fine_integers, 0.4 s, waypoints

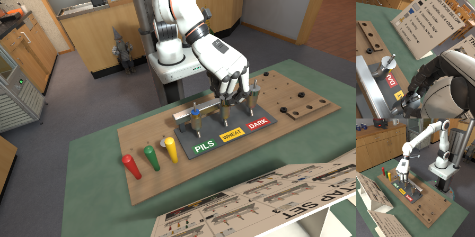R 647 -3 163, 0 0 -100, 86 51 0, 32, tips 22 39 176, 33 92 178, 9 91 178, -14 61 80, -31 59 73. Base. Camera 1019 -262 518, -69 16 -70, 36 92 -14
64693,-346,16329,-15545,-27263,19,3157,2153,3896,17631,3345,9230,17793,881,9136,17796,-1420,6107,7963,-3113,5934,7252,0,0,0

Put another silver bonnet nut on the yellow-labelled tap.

64635,-476,16176,-18212,-25522,32,1655,2254,5105,17422,3250,8639,17668,869,8567,17602,-1440,6148,7930,-3045,5903,7312,0,2,0
